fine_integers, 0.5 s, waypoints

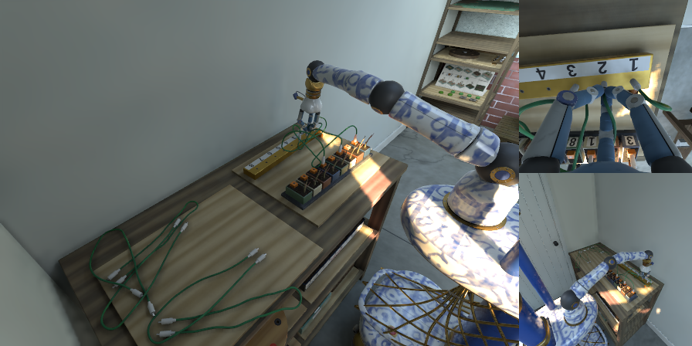R 707 -66 919, 6 -1 -100, -57 -82 -3, 0, tips 0 -11 147, 5 4 148, -4 4 149. Base. Camera 100 843 1537, 55 -55 -63, -72 -69 -3
70720,-6647,91917,-29880,9391,-1006,0,0,-1144,14689,486,425,14826,-424,440,14885,0,0,0

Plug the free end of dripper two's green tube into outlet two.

70864,-6508,92717,-29898,9416,-834,599,0,165,14111,-1385,-776,13642,1399,-814,13623,6,-50,2
